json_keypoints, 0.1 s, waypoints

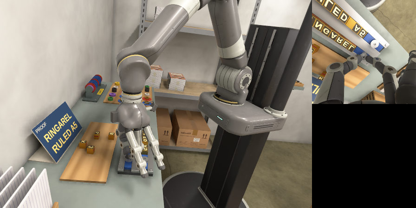R 554 133 56, -2 7 -100, -28 96 7, 9, tips 0 -18 176, 30 123 158, 0 14 178, -30 123 158. Base. Camera 726 636 463, -40 -83 -39, -91 38 13
{"arm": {"points": [556.2, 124.7, 176.0, 558.1, 118.9, 55.3, 550.0, 146.7, 57.3], "thumb": [0.0, -18.0, 175.6], "index": [30.3, 123.1, 158.1], "middle": [0.0, 14.4, 177.5], "ring": [-30.3, 123.1, 158.3]}, "base": [0.0, 0.0, 0.000]}

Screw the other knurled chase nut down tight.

{"arm": {"points": [561.5, 128.1, 174.6, 567.6, 123.8, 53.8, 541.0, 142.1, 56.1], "thumb": [0.0, -19.6, 176.3], "index": [30.3, 124.7, 156.8], "middle": [0.0, 16.4, 178.2], "ring": [-30.3, 124.8, 156.8]}, "base": [-0.7, 0.0, 0.000]}
